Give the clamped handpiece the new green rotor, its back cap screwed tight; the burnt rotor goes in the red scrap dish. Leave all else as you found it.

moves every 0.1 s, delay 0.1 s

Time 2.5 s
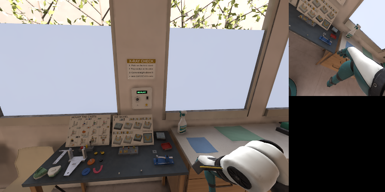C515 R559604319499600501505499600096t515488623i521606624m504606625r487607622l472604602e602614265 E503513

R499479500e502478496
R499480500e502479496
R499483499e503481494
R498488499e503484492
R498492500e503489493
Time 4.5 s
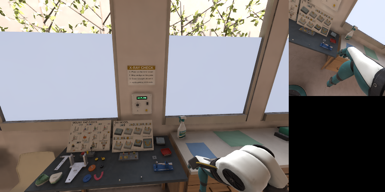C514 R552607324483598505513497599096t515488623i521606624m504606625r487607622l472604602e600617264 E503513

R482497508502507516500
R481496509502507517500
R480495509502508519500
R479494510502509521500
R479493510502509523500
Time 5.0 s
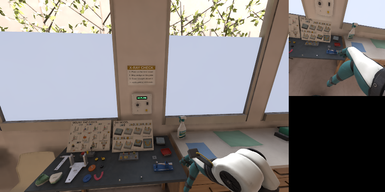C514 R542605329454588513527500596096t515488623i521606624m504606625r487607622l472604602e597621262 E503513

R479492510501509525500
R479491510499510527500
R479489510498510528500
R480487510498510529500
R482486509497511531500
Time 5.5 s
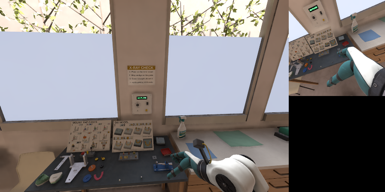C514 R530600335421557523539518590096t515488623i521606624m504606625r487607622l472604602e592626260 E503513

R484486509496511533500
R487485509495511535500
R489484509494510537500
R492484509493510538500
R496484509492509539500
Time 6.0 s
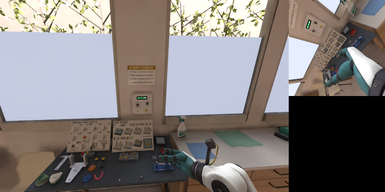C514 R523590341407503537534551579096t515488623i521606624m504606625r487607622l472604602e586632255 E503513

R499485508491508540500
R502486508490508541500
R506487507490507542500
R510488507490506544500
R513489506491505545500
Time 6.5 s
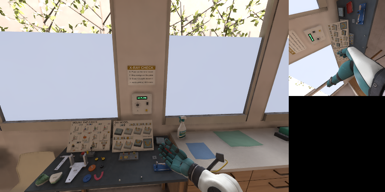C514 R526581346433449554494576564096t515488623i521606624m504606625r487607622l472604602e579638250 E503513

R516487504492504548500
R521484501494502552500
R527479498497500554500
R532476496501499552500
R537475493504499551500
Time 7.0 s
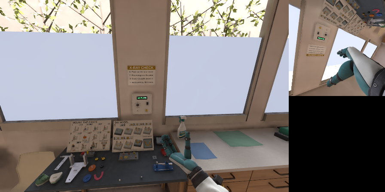C514 R540572348499423564433548557096t515488623i521606624m504606625r487607622l472604602e572643243 E503513

R542478492506499551500
R545484493506499550500e487504499
R547492495506499550500
R548500497507498552500
R547509500507497552500
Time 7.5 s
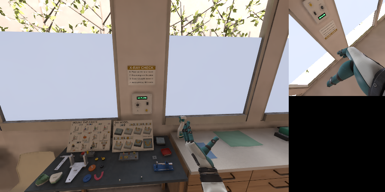C514 R567566345562448559422470555096t515488623i521606624m504606625r487607622l472604602e564645242 E503513

R544516503508496552500
R540522504509496553500
R535528505510497552500
R531533505511499550500
R526535505511501548500
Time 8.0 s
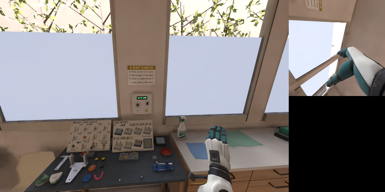C514 R591581347578512562481411541096t515488623i521606624m504606625r487607622l472604602e559646245 E503513

R520536505510502546500
R514537504510504544500
R510538503509505541500
R506537503509506538500
R503536502508508536500
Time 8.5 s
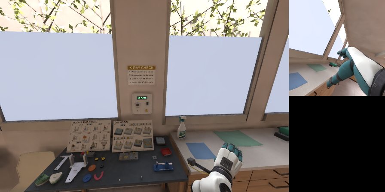C514 R599604349552556565556421523096t515488623i521606624m504606625r487607622l472604602e554645249 E503513

R499536501506509534500
R496533500505509531500
R494530499504509528500
R493528498503509525500
R491526498502509523500
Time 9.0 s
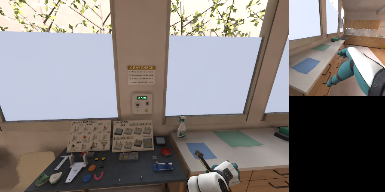C514 R597623350524571566593465504096t515488623i521606624m504606625r487607622l472604602e550645252 E503513

R491522498501509520500
R491519497501508518500
R491517497500507515500
R491515497500506513500
R492511497500506511500
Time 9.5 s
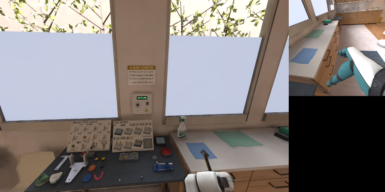C514 R593635348509576565599498489096t515488623i521606624m504606625r487607622l472604602e547644254 E503513

R493508497500505509500
R494506498499503506500
R496504499499502504500
hold
R499500499
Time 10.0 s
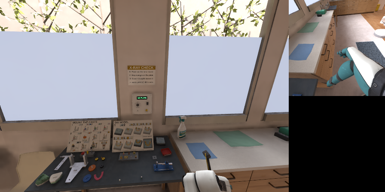C514 R590640348503577564598511482096t515488623i521606624m504606625r487607622l472604602e546644256 E503513

R499499499500500500500
hold
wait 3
R498497499
hold
R498497499
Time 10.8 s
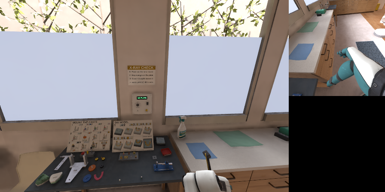C514 R590640347503577564598511482096t515488623i521606624m504606625r487607622l472604602e546644256 E503513

hold
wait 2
B500500503
B500501513
B499502527
B498503541
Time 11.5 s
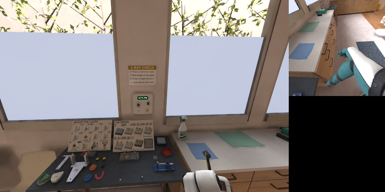C514 R590640347503577564598511482096t515488623i521606624m504606625r487607622l472604602e545644256 E503513

B498503553
B498504563
B498504570
B498505574
B498505574
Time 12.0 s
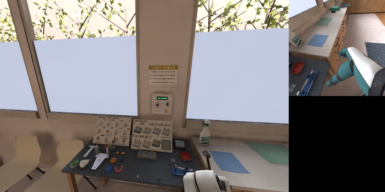C514 R590639347503577564598511482096t515488623i521606624m504606625r487607622l472604602e545644256 E503513

B498504571
B497504567
B498504558
B499503547
B499502533
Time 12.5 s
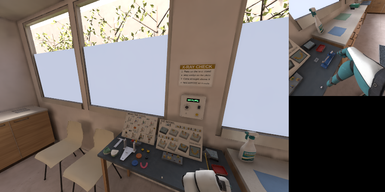C514 R590640347503577564598511482096t515488623i521606624m504606625r487607622l472604602e545644256 E503513

B499501520
hold
hold
hold
hold
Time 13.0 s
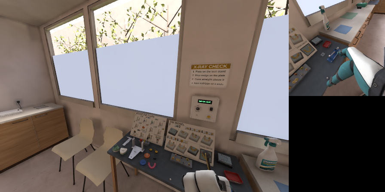C514 R590640347503577564598511482096t515488623i521606624m504606625r487607622l472604602e546644256 E503513

hold
hold
Ri501500500r500495501
Rm501500500r500472499l501485506
Ri502500500m502500500r501440477l505454502
Rr502442452l507437477
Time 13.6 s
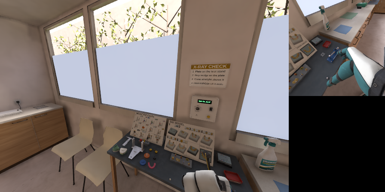C514 R590640347503577564598511482096t515488623i522606624m505606625r487587622l473595607e545644256 E503513

Rr505468448l506454454
Rr502493472l504483460
Rl501499482
Rr500500498l500501494
R501500501499499500500t500509501i500487501m500490500r500500496l500501496
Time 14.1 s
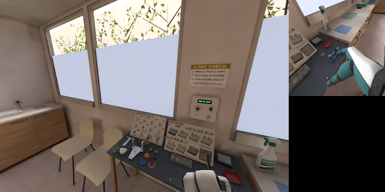C514 R590640347503577564598511482096t515488623i523606624m506606625r490540570l479538563e545644256 E503513

R506504504496498499500t500512501i500485501m500488500
R510508507493497499500t500514501i501487500m500488500
R511510509492497499500t500512500i501489500m500488500
R511510509492497499500t500513500i500488500m500488500
R511509509492497499500t500512500i500488500m500488500
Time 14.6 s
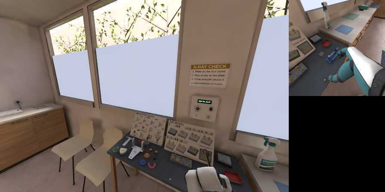C514 R594644350501583556599508485067t515505624i524586625m506589625r490540566l478539560e550642258 E503513

R511509508493497499500t500512500i500488500m500488500
R511510508493496499500t500510500i500488500m500488500
R511510508492496499500t500509500i500493500m500488500
R511509508492497499500t500509500i500494500m501495500
R511509508492497499500t500503500m501495500
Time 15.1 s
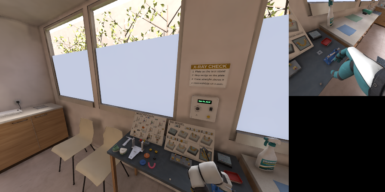C514 R600650355499590544599505491033t515522624i524569625m506570625r490540566l478539560e557639264 E503513

R511510509493496499500t500504500m500496500
R511510509493496499500t500502499i500498499m500498499
R511509508492497499500t501509498i499495499m500496498r500501498l501500498
R511509508492497499500t500501500i500499500m500499500r500501500l501500500
R511509509493497499500t500505499i500498500m500497500r500500499l500500499
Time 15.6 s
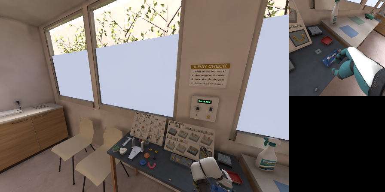C514 R607657359498595530600503497019t516530623i523563625m507565624r490540565l479539559e561635270 E503513

R511509509493497499500t499498501i500503501m500501501r500500501l500500501
R511509508492497499500
R511509508492496498500t500497501i500502500
R511510508493496498500
R511510508493497499500
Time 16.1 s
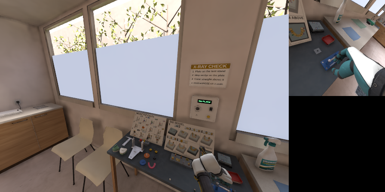C514 R613663364499599516600501503022t515528624i523565625m507566625r490540566l479539560e563628278 E503513

R511509509493497499500
R511509509492497499500
R511509509492496499500
R510507507494497499500
hold
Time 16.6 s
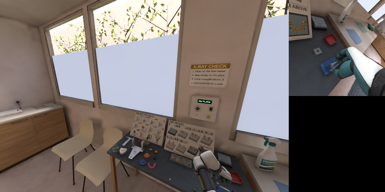C514 R620670368500600501600500509023t515528624i524565625m507566625r490540566l479539560e565617289 E503513

R500499499
hold
hold
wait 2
R498498499
R497498497 B501499500
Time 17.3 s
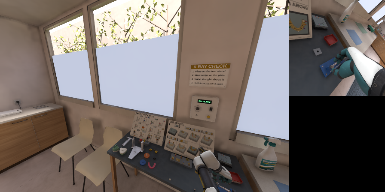C514 R621670369500600500600500510023t515528624i524565625m507566625r490540566l479539560e565614291 E503513

R496498496 B503497500
R495498495 B504496500
R495499494 B505495500
R493499493 B507494500
R492497492 B508494500
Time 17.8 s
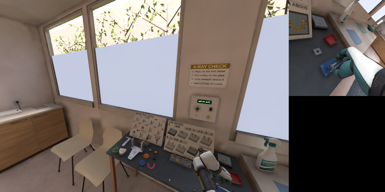C514 R619670367500600500600500509023t515528624i524565625m507566625r490540566l479539560e565617289 E503513

R490498491 B508493500
R489498490 B509492500
R489498489 B510491500
R489499488 B511490500
R489499489 B511490500
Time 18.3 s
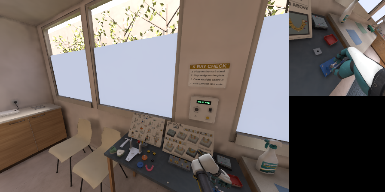C514 R615670363500600500600500510023t515528624i524565625m507566625r490540566l479539560e563624283 E503513

R488498488 B512489500
R487498488 B512489500
R487498488 B512489500
R487498487 B512489500
R487498487 B512489500
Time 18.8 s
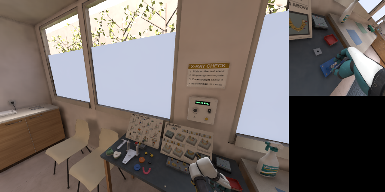C514 R608670357500600500600500510023t515528624i524565625m507566625r490540566l479539560e560630277 E503513

R488499487 B512489500
R487498488 B512489500
R488498488 B512490500
R489498489 B511490500
R489498489 B510491500
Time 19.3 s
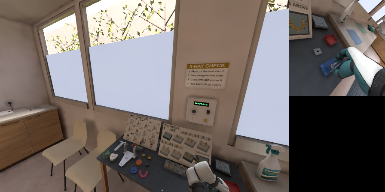C514 R602670351500600500600500510023t515528624i524565625m507566625r490540566l479539560e557635271 E503513

R489498490 B509491501
R490498490 B509492500
R492498492 B508493500
R493499493 B507494500
R493498494 B505495500
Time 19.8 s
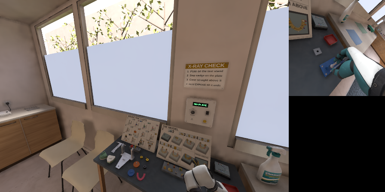C514 R598670346500600500600500509023t515528624i524565625m507566625r490540566l479539560e554638266 E503513

R495498495 B504496500
R496498496 B503497500
R497498497
hold
hold
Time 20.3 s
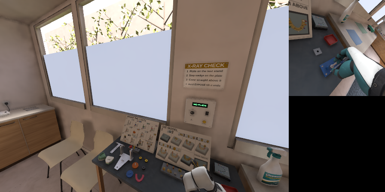C514 R596670344500600500600500510023t515528624i524565625m507566625r490540566l479539560e552639264 E503513

hold
hold
hold
E497503
E478521
E448549
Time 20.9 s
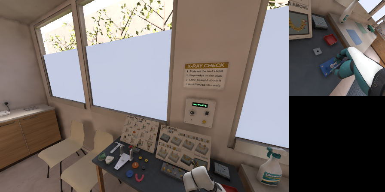C514 R596670344500600500600500510023t515528624i524565625m507566625r490540566l479539560e552639265 E503514

E419578
E404592
E410586
E437560
hold
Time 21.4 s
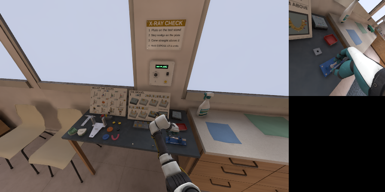C535 R545661372500600500589500546023t515528624i524565625m507566625r490540566l479539560e534630282 E481534

hold
hold
hold
hold
hold
R499498499500518500500t500501500i500499500m500499500
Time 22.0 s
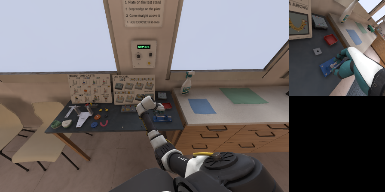C542 R527658377500600500583500556023t515528624i524565625m507566625r490540566l479539560e527627286 E474541

R499498499500537500500t500505499m500498500
R499498499500545500500t500501500i500501500m499500500
R499498499500545500500i500499500m500499500
R500498499500545500500
R500499500500541499500i500499500
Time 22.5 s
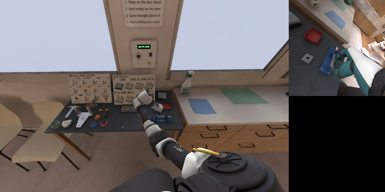C542 R527658377500600500600500492020t515530624i524565625m506564625r490540566l479539560e520618298 E474541

R501506500500531500500
R500514500500522500500
R499515499500513500500m500501500
R499510499500507500500
R500505499
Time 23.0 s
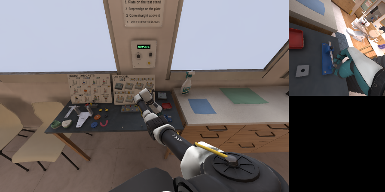C542 R527664377500600500586500449020t515529624i524564625m506564625r490540566l479539560e517605311 E474541

hold
hold
R499498498500499501500t500505500i500496500m500495500
hold
R499498498t500505500i500496500m500495500
R499498498500499500500i500495500m500495500
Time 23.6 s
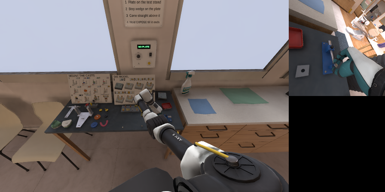C542 R527665377500600500586500449014t515532624i524562625m507561625r490540566l479539560e517604312 E474541

Rt500499500m500495500
R499498498501499500500i500495500m500499500
R499498499501498500500t500507498i499498499m500498498
R499498499500497500500t501515496i499496498m499495497r500500498l500500498
R499499499500497500500t502521493i498493497m499492496r500500497
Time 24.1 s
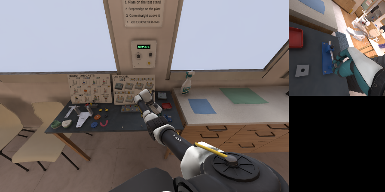C542 R527665377500600500587500451010t515532625i524558626m507558625r490540566l479539560e517606311 E474541

R500498498500496500500t502520493i498491497m499491496l501500497
R500498498500493500500r500500497
R500498498500490500500i498490496r500500497l501500498
R500498498500483500500l500500498
R500498498501474500500m500493497r499500497l500500498
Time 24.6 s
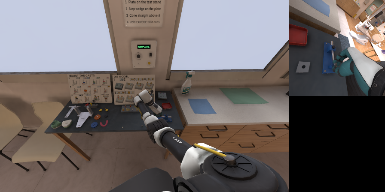C542 R527665377500600500592500461007t515536624i523558625m506556625r491540562l479540556e518609308 E474541

R500498498501462500500
R500498499501453500500t500519493r500501497l500501498
R500498499501448500500
R500498499501446500500t495518493i499488496m500496498r500501498l500501498
R501498500500446499500
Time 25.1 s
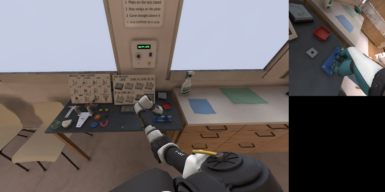C542 R527665377499600500595501531005t521537624i523559625m505554624r490541558l479540553e524624291 E474541

R501498500500446499500t492517494m500497499r499501499l500501498
R500498500501447500500
R501498500501447500500t496518493i497491496m500495497r500501499
R501499500500447500500
R501499500500447500500
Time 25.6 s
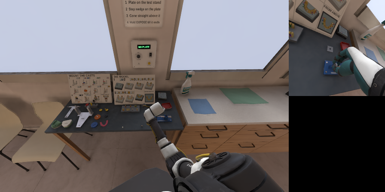C542 R527665377500600500527500596005t514536624i525557625m505556625r490542556l478542551e542632277 E474541

R501498500500448501500t501518493i498492497m501493497r500501499
R501498500500448501500
R500499500500449501500
R500499500500451500500
R499498500499451500500
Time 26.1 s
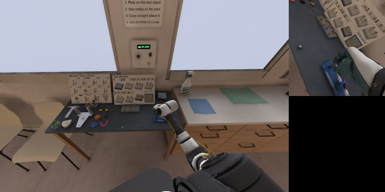C542 R527665377500600501437499577006t513536624i524557625m507557625r490543556l478542551e565625283 E474541

R499498500499452501500
R499498500499450501500t502517493i497490496
R499499500499448500500
R499498499499450500500
R499498499499456500500
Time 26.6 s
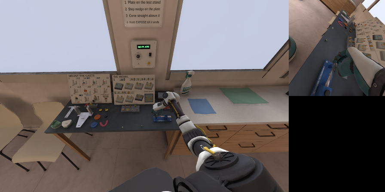C542 R527665378500600502400500497006t514537624i524558625m507557625r490543555l478542550e560615302 E474541

R499498499498461500500
R499498498498472500500
R499497497499487499500
R499497497
hold
